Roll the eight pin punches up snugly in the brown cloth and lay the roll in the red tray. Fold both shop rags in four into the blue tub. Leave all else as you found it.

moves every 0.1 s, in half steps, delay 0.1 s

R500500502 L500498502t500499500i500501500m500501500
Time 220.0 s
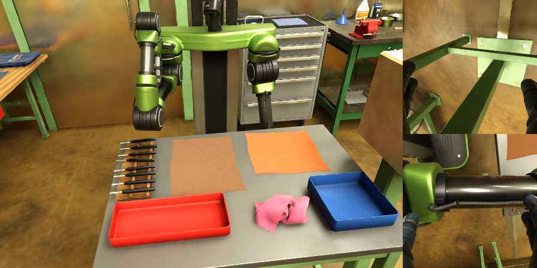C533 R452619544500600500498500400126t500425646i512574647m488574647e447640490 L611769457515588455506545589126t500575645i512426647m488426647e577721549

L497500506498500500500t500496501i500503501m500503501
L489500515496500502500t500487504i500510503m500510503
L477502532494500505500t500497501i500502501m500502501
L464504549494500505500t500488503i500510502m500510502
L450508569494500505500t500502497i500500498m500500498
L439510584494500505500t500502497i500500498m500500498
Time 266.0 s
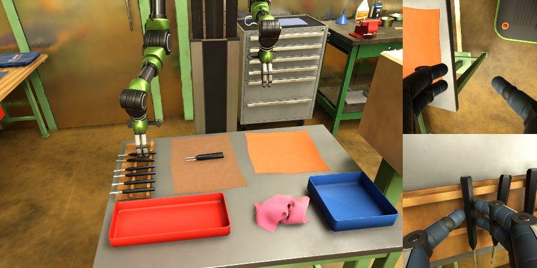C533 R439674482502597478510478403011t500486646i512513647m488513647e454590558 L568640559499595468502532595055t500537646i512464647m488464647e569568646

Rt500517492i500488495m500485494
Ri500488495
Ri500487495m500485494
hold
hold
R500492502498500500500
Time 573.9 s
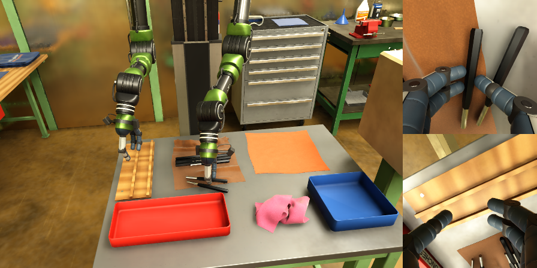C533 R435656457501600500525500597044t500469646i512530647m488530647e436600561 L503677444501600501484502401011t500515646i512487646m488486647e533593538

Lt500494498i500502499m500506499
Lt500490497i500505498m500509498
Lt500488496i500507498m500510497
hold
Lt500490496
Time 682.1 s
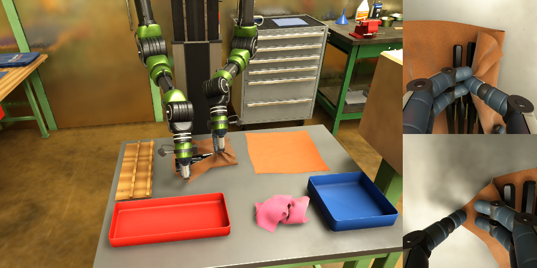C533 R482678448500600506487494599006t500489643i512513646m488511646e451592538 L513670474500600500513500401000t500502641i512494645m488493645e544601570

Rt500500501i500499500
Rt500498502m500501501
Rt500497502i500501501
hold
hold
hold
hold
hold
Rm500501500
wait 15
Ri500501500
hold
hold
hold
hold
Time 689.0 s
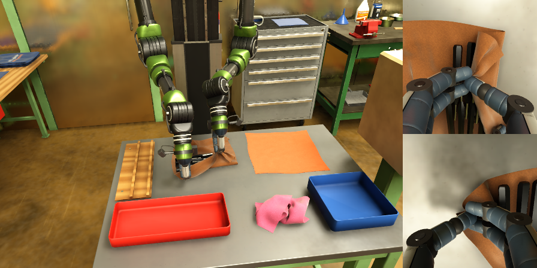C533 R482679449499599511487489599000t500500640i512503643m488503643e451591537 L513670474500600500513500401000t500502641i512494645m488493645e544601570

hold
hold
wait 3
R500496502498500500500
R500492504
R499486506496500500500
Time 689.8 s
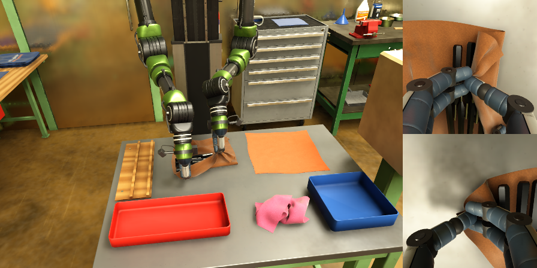C533 R482678449499599510487490599000t500500640i512503643m488503643e451591537 L513670474500600500513500401000t500502641i512494645m488493645e544601570

R499482506
R499482506496500500500
R499486506496500498500
hold
R500494502
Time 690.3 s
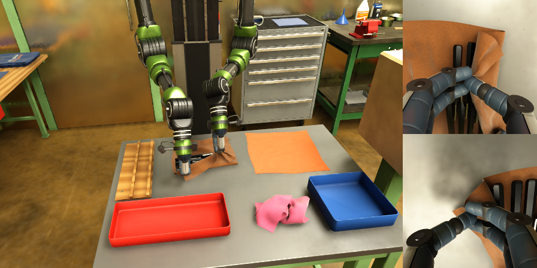C533 R482676450499600508487492599000t500500640i512503643m488503643e450593540 L513670474500600500513500401000t500502641i512494645m488493645e544601570

hold
hold
hold
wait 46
R496494504498500500500
R495488506496502500500
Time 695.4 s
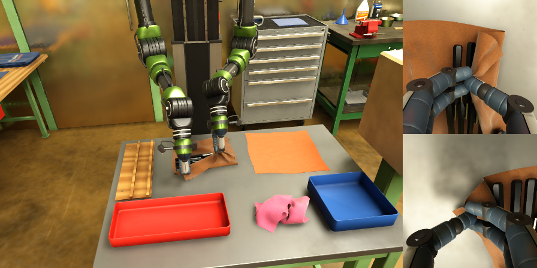C533 R482675450500600507487493599000t500500640i512503643m488503643e450593541 L513670474500600500513500401000t500502641i512494645m488493645e544601570

R491478511496504500500
R487472513496504500500
R485466515496504500500
R483468518496504500500
R484472519496504500500
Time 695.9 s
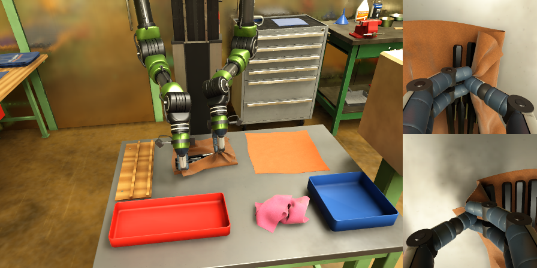C533 R480671452500600504489496599000t500500640i512503643m488503643e448595545 L513670474500600500513500401000t500502641i512494645m488493645e544601570

R484476523496504500500
R484478525496504500500
R485480529496504500500
R486484529496504498500
R489490531496504498500
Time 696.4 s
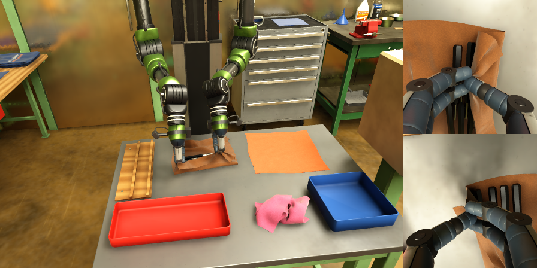C533 R476666456500600502492498600000t500500640i512503643m488503643e445598552 L513670474500600500513500401000t500502641i512494645m488493645e544601570

R490494529
R490498529
R492502529
R492506529
R494508527
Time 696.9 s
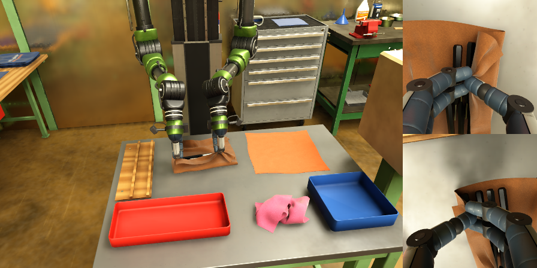C533 R475666462500600500494500600000t500500640i512503643m488503643e442600559 L513670474500600500513500401000t500502641i512494645m488493645e544601570

R494508525
R496510524
R496512524
R496514524
R498514520
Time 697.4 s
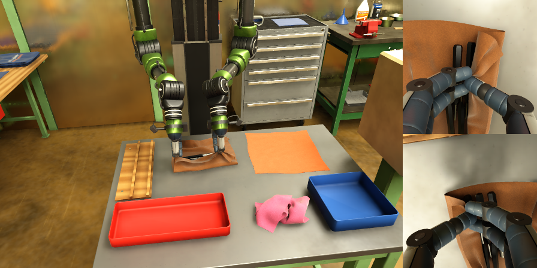C533 R473668466500600500494500600000t500500640i512503643m488503643e441600563 L513670474500600500513500401000t500502641i512494645m488493645e544601570

R497512516
R499510514
hold
hold
hold
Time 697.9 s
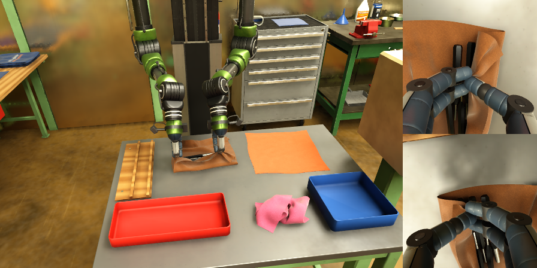C533 R473670469500600500494500600000t500500640i512503643m488503643e440601566 L513670474500600500513500401000t500502641i512494645m488493645e544601570

R500500502
hold
hold
hold
hold
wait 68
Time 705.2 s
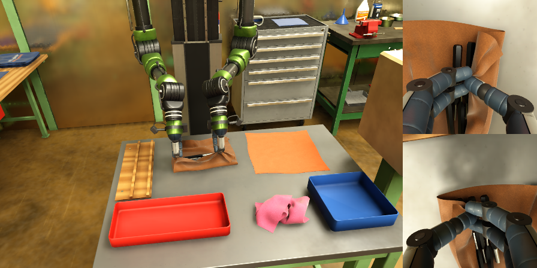C533 R473670469500600500494500600000t500500640i512503643m488503643e440601566 L513670474500600500513500401000t500502641i512494645m488493645e544601570

hold
hold
hold
R499502506 L499502506
R499506508 L499508510
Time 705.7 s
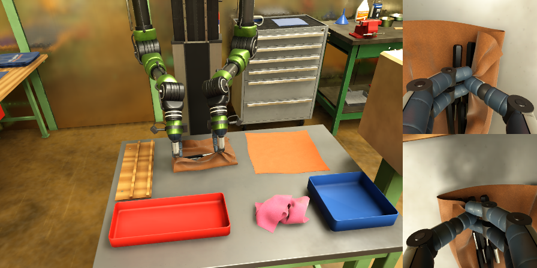C533 R473670469500600500494500600000t500500640i512503643m488503643e440601566 L513670474500600500513500401000t500502641i512494645m488493645e544601570

R497512514 L499514516
R497516516 L500518518
R496518518 L500518518
R497514514 L497514514
R497510510 L499508510
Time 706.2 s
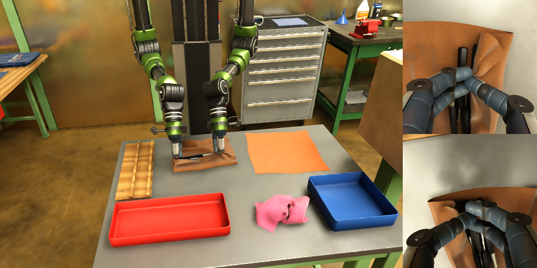C533 R473673471500600500494500600000t500500640i512503643m488503643e439601567 L513673476500600500513500401000t500502641i512494645m488493645e545602572

R499504506t500494506i500502504m500502504 L499504506
hold
Rt500497504i500500502m500500502
Rt500504498i500495498m500494497
Rt500509496i500492497m500491496
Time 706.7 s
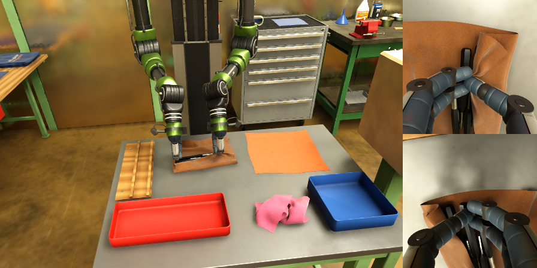C533 R472674472500600500494500600000t500495645i512505647m488505647e439601568 L512674477500600500513500401000t500502641i512494645m488493645e545602572

Rt500502499i500497499m500497499
hold
Rt500501500i500499499m500498499
Rt500501500m500498499
hold
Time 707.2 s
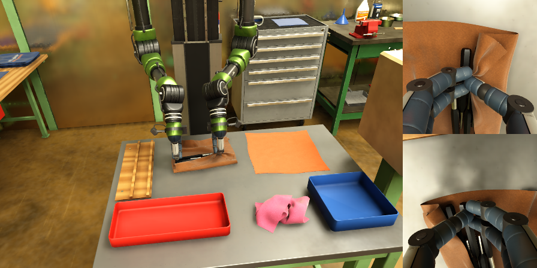C533 R472674472500600500494500600000t500496645i512504646m488504647e439601568 L512674477500600500513500401000t500502641i512494645m488493645e545602572

hold
hold
hold
hold
hold
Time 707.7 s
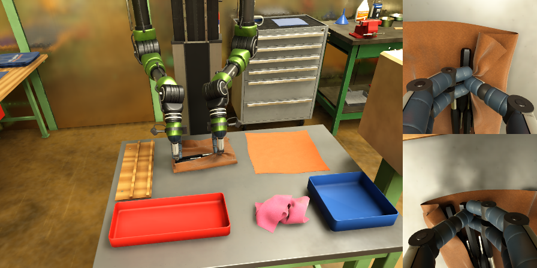C533 R472674472500600500494500600000t500496645i512504646m488504647e439601568 L512674477500600500513500401000t500502641i512494644m488493645e545602572

hold
hold
hold
hold
hold
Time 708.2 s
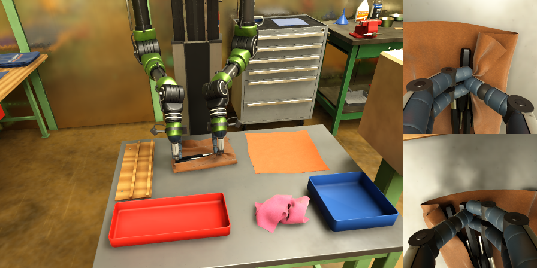C533 R472674472500600500494500600000t500496645i512504646m488504647e439601568 L512674477500600500513500401000t500502641i512494644m488493645e545602572

hold
hold
hold
Lt500486492i500514493
R500498504t500496500i500503500m500503500 L500498504t500494497i500507497m500508496
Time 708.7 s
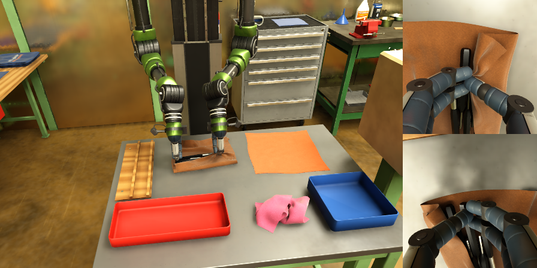C533 R472674472500600500494500600000t500496645i512504646m488504647e439601568 L512674477500600500513500401000t500502641i512494644m488493645e545602572

R501500506t500488501i500511501m500511500 L499498506t500509503i500494501m500496500
R501500508t500484501i500515501m500515500 L499500508t500518505i500487502m500488502
R499500508m500513500 Lt500520505i500486502m500486502
R499498506i500507500 L501498506t500512502m500490501
R498492504 L500492504m500496500
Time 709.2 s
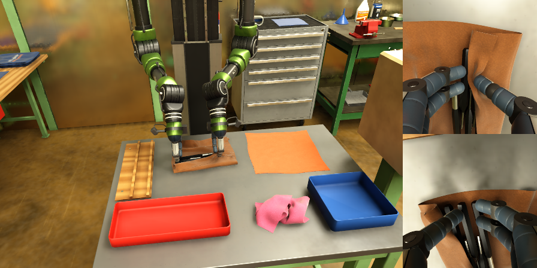C533 R472674473500600500494500600018t500481646i512517647m488516646e439601569 L512674478500600500513500401016t500517645i512484646m488484646e545602573

R500484502 L500484504
R500474500 L500474500
R502466498 L500466498
R502464496 L500464496
R502468496 L500468496
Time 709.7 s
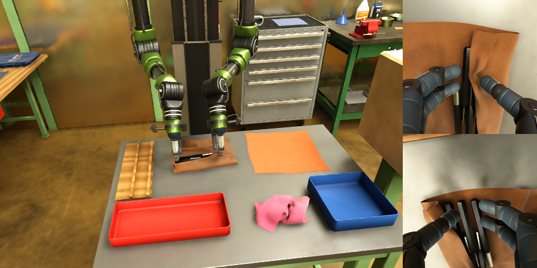C533 R472671473500600500494500600024t500479646i512520647m488520646e439601570 L512671478500600500513500401024t500521645i512480646m488480646e546602574

R500478498 L502478498
hold
hold
hold
R500498502
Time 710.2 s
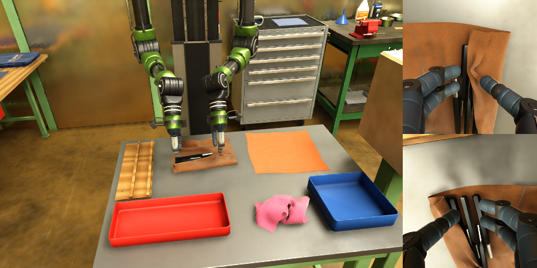C533 R472667472500600500494500600024t500479646i512520647m488520646e439601569 L512667477500600500513500401024t500521645i512480646m488480646e546602573

hold
R502498498502500500500t500497500i500503500m500503500 L502498502502500500500t500503500i500497500m500497500
R503498492508500501500 L508498499508500501500
R505500484514500503500t500494500i500506500m500506500 L518496498514500503500t500505500i500494500m500495500
R508498475518500502500t500496500i500504500 L528494496516500503500i500496500m500496500
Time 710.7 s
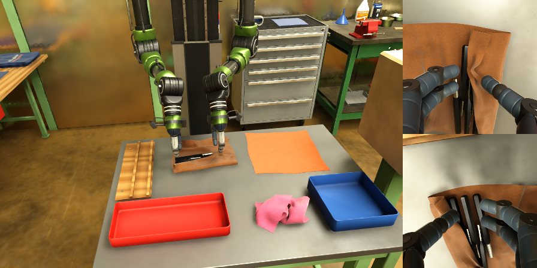C533 R473667472500600501494499600028t500477646i512522647m488522646e439601568 L513667478500600501513501401028t500524645i512478647m488478646e545602573

R511498467518500502500t500494500i500506500m500506500 L538494495518500502500t500505500i500494500m500494500
R513496463518500502500 L541492492518500502500t500504500
R513498463518500502500t500494500i500506500m500506500 L542492494518500502500t500506500i500494500m500494500
R509498467518500502500m500504500 L538492497518500502500
R506500475518500502500t500496500i500504500m500504500 L530496497518500502500t500504500i500496500m500496500
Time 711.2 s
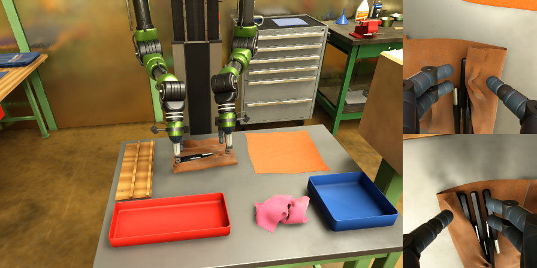C533 R475667466498599514494486599043t500469646i512529647m488529647e444599556 L520666476498599514513514402043t500530645i512471647m488471647e544601569

R504502482516500503500 L522500500516500501500
R503508488514500503500t500497500i500503500m500503500 L514504501514500501500t500503500i500497500m500497500
R501514490512500503500 L512508501512500501500
R501520492512500501500t500497500i500503500m500503500 L510512503512500501500t500503500i500497500m500496500
R501522492512500501500m500503500 L508514503512500501500m500497500
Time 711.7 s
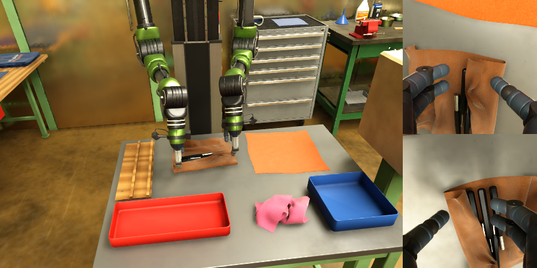C533 R476668462497597525494475597052t500465646i512534647m488534647e447595545 L524666476497597524513525404052t500535645i512466647m488466647e544601564

R501520494512500501500t500497500i500504500m500504500 L506514501512500501500t500503500i500496500m500497500
R500516496510500501500i500503500 L504512502512500501500i500497500m500498500
R498512498508500501500 L504508502510500501500
hold
hold
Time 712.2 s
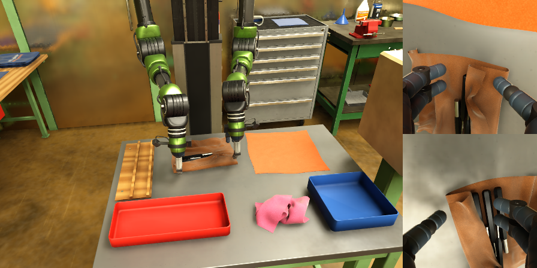C533 R476672460496594533494467594059t500461646i512538647m488538646e449592538 L526669476496594532513533406059t500539645i512462647m488463646e543600559

hold
hold
R500498502
hold
L498500502
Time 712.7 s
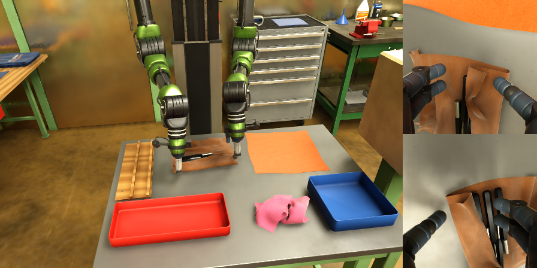C533 R476672460496594533494466594060t500461646i512538647m488538646e449592537 L526669476496594534512534407059t500539645i512462647m488463646e543600559

R500498502
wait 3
R500504504 L498502502
R499508506 L498504504
R499512508 L498510504
R499512510 L499514506
R497508512 L499516506
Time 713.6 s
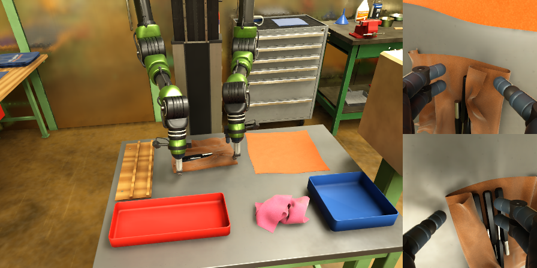C533 R476673461496594533494466594060t500461646i512538647m488538646e449592538 L526670477496594534512534407059t500539645i512462647m488463646e543600559

R497504514 L499516508
R497500516 L499514508
R498500518502500500500 L499512508
L499508508
R499498512 L499504510
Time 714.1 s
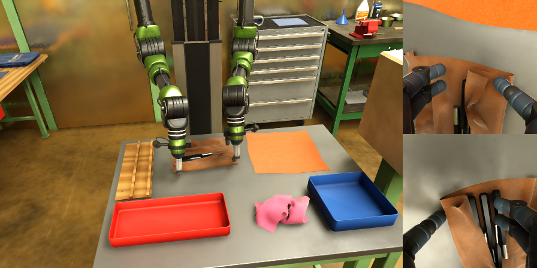C533 R475674463496594533494467594060t500461646i512538647m488538646e449593540 L525673478496594534512534407059t500539645i512462647m488463646e543600559

R499496510 L497502514
R499494508 L497500516
R499490508 L498498518
R499490506 L498498520
R499488508 L498500520
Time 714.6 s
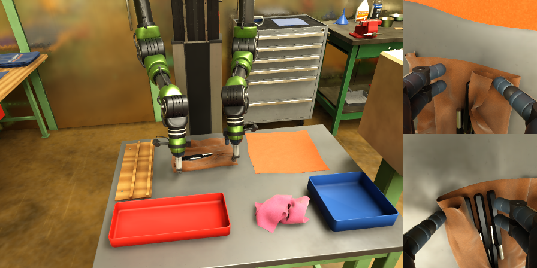C533 R475674465496594534494466594060t500461646i512538647m488538646e448594541 L525674480496594533512534407059t500539645i512462647m488463646e543601562

R499488508 L496500520
R499488510 L496500518
R499490512 L497498516
R499490510 L497498514
R499492510 L499498510
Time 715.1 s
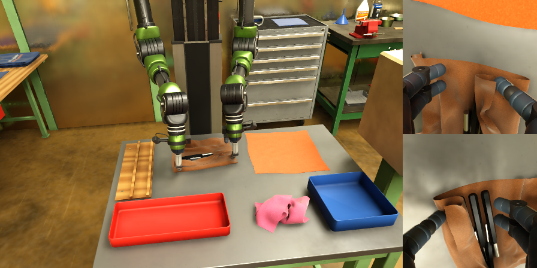C533 R475672466496594534494466594060t500461646i512538647m488538646e448595543 L524674484496594533512534407059t500539645i512462647m488463646e544601565

hold
hold
hold
hold
hold
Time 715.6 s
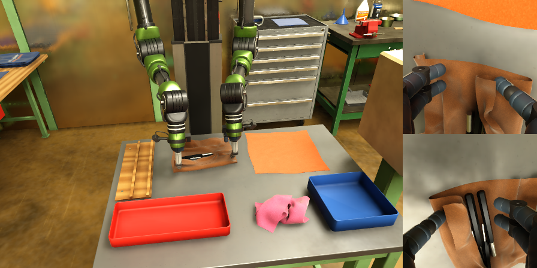C533 R475671467496594534494466594060t500461646i512538647m488538646e447595544 L524674485496594534512534407059t500539645i512462647m488463646e544601566

R498496504 L498498504
L498496504
R499492508 L497492506
R499490510 L497488508
R499488512 L497486508
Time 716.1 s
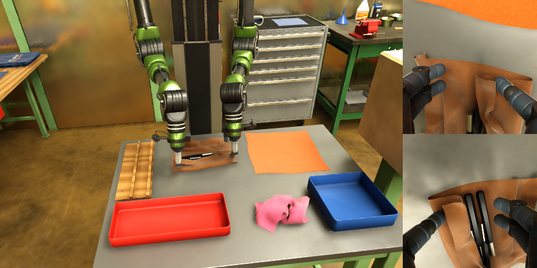C533 R475671468496594534494466594060t500461646i512538647m488538646e447595545 L524673485496594534512534407059t500539645i512462647m488463646e544601566

R499488514 L497486510
R497490516 L497488510
R497492516 L495490510
R497492516 L495490510
R497492516 L495490512
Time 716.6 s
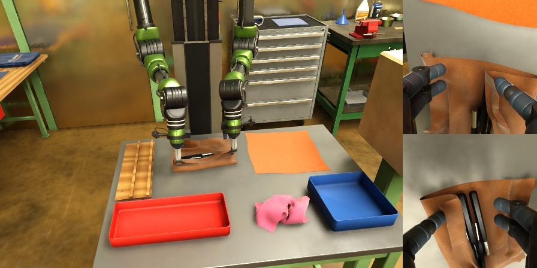C533 R475669470496594534494466594060t500461646i512538647m488538646e446596548 L523671486496594534512534407059t500539645i512462647m488463646e544601568

R497492516 L497492514
R498494518 L497494514
R498496520 L497496514
R498498520 L495496516
R496498522 L496498518
